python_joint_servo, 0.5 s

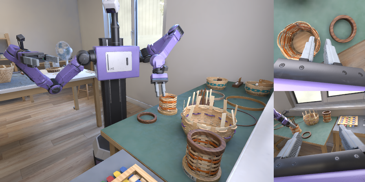R joints -6 45 -125 114 87 100 -69, 414 -423 319, 67 73 -13, 74 -67 0, 94. L joints 139 35 37 123 -87 -46 -97, 514 134 109, 49 -13 -86, -25 -97 0, 26. Torso joints 621. Base. Camera 1213 -299 400, -88 36 -31, 38 93 0
right.servo_j([-0.107, 0.782, -2.179, 1.989, 1.523, 1.737, -1.205])
right.gripper.move(0.094)
left.servo_j([2.419, 0.608, 0.646, 2.146, -1.516, -0.801, -1.692])
left.gripper.move(0.026)
torso.move(0.621)
base.move(0.000, 0.000, 0.000)

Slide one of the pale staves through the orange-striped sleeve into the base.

left.servo_j([2.514, 0.615, 0.623, 2.123, -1.330, -0.867, -1.625])
left.gripper.move(0.018)
